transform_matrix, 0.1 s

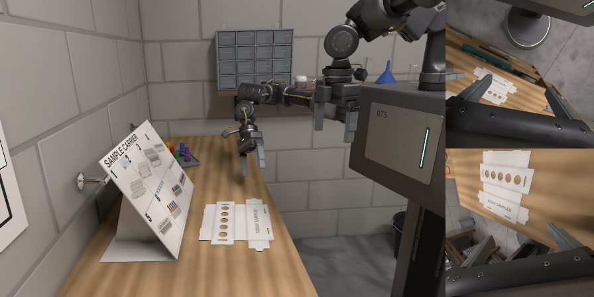R 418 -298 97, 8 56 -82, 17 -82 -54, 110. L 316 -24 288, 0 0 -100, 0 100 0, 110. Camera 767 584 483, -25 -92 -31, -96 27 -3
right matrix: 0.983 0.165 0.079 0.418 0.093 -0.823 0.560 -0.298 0.157 -0.543 -0.825 0.097; gripper: 0.110
left matrix: -1.000 -0.002 -0.001 0.316 -0.002 1.000 0.001 -0.024 0.001 0.001 -1.000 0.288; gripper: 0.110

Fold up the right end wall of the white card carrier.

right matrix: 0.869 0.489 0.071 0.422 0.388 -0.764 0.515 -0.277 0.306 -0.420 -0.854 0.104
left matrix: -1.000 -0.002 -0.001 0.316 -0.002 1.000 0.000 -0.024 0.001 0.000 -1.000 0.289
